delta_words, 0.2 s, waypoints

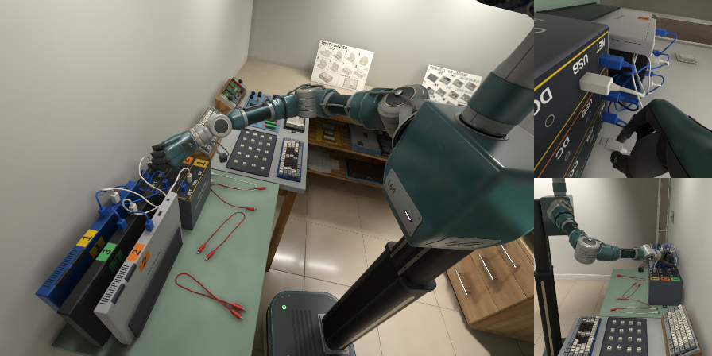R -256 520 569, -87 49 9, -14 -8 -99, 4, tips 15 33 124, 16 59 125, 7 45 63, -11 43 56, -22 42 51. Base. Camera 716, 11 68 73, 99 -16 0

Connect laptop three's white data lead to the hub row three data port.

R left 2 down 5 tipnear 1 ccw 1 tipright 2 close 4t500507498i501493498m500500500r500500500l501499500
